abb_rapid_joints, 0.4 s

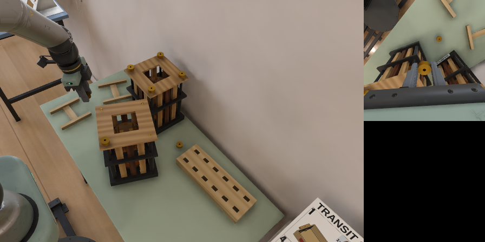R joints -22 21 20 118 -24 43 97, 400 254 284, 12 -10 -99, 62 78 0, 27. Torso joints 593. Base. Camera 214 -436 985, 42 46 -78, 78 -62 6
MoveAbsJ [-22.5,20.9,20.0,118.4,-23.6,42.7,97.0], vmax, fine, tool0;
g_MoveTo 26.9;
Set_torso [592.8];
Set_base [0.0,0.0,0.0];

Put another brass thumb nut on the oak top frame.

MoveAbsJ [-16.6,18.1,23.1,119.5,-21.9,42.1,79.9], vmax, fine, tool0;
g_MoveTo 18.1;
Set_base [0.0,0.1,0.0];
